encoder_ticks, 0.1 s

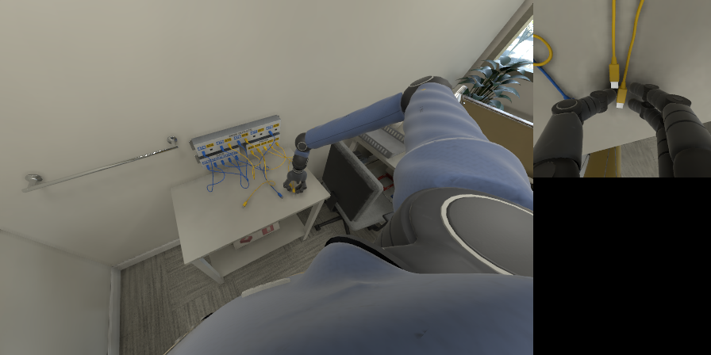R joints 82 60 -124 102 -51 -12 -116, 608 -476 22, 0 0 -100, -42 -91 0, 20, tips 0 -22 176, 15 21 178, -15 21 178. Torso joints 892. Base. Head -27 51. Camera 124 -43 922, 56 -28 -78, -45 -89 0
2980,2732,642,3205,1472,1915,726,20,0,-22,176,15,21,178,-15,21,178,892,0,0,2048,1742,2628

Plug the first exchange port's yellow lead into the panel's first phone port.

2968,2734,655,3200,1470,1913,721,20,0,-20,176,15,20,177,-15,20,178,891,0,0,2048,1742,2628
